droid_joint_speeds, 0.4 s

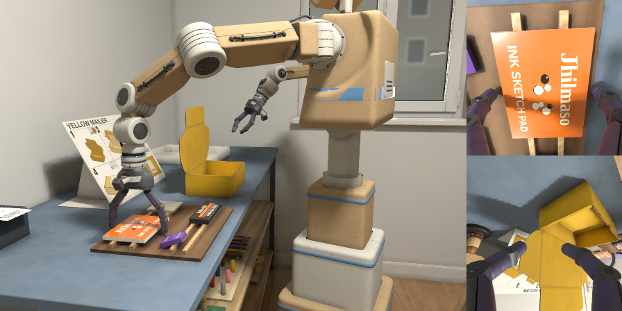R joints 83 47 -91 103 -43 -1 -10, 469 -140 190, 31 59 -75, -89 46 0, 44, tips 0 -30 146, 0 30 147. L joints 86 58 -125 62 -54 15 -63, 366 564 31, -1 0 -100, 95 31 -1, 121, tips 0 69 146, 0 -68 147. Torso joints 558. Base. Camera -266 1194 362, 49 -85 -18, -87 -50 -1

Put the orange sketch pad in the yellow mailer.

[0.00, 0.00, 0.00, 0.00, 0.00, 0.00, 0.00, 0.65, 0.000, 0.000, 0.000, 0.000, 0.000, 0.000, 0.00, 0.01, 0.00, 0.01, 0.00, 0.00, 0.00, 0.23, 0.000, -0.032, -0.002, 0.000, 0.032, 0.000, 0.000, 0.000, 0.000, 0.000]
